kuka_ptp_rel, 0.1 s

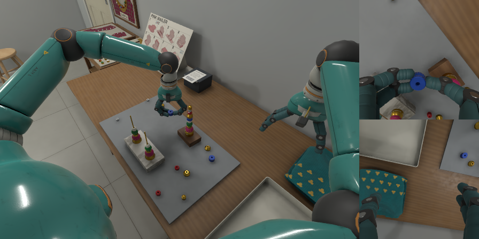R joints 117 71 -66 68 97 -107 -65, 595 -343 224, 0 1 -100, 0 100 1, 126, tips 0 -75 146, 12 74 147, -12 74 147. L joints 134 46 -105 82 -65 74 -3, 567 72 103, 1 1 -100, 50 -87 0, 14, tips 0 16 129, 12 -15 130, -12 -14 130. Torso joints 386. Base. Camera 135 -301 642, 56 43 -71, 59 -80 -2

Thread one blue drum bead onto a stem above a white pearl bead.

L: PTP_REL {A1 2.66, A2 3.84, A3 -0.04, A4 6.07, A5 0.62, A6 0.52, A7 2.35}
L: GRIP(10.4)
